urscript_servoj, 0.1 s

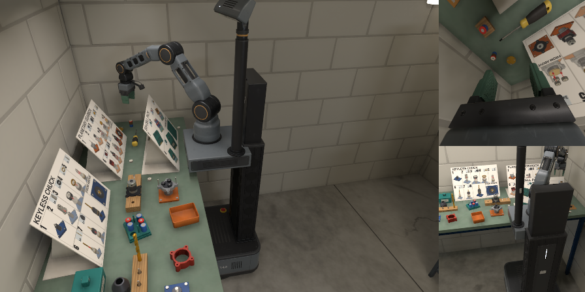R joints 38 31 85 1 61 -16, 470 -321 241, 5 -2 -100, 38 93 0, 62. Torso joints 583. Base. Camera 253 1312 915, -16 -83 -54, -98 19 1
servoj([0.6688, 0.5479, 1.4831, 0.0149, 1.0626, -0.2861])
rq_move(87)
set_torso([0.583])
set_base([0.000, 0.000, 0.0000])

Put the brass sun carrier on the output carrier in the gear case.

servoj([0.6676, 0.7209, 1.3569, 0.0516, 0.9719, -0.4445])
set_base([0.000, 0.000, 0.0007])
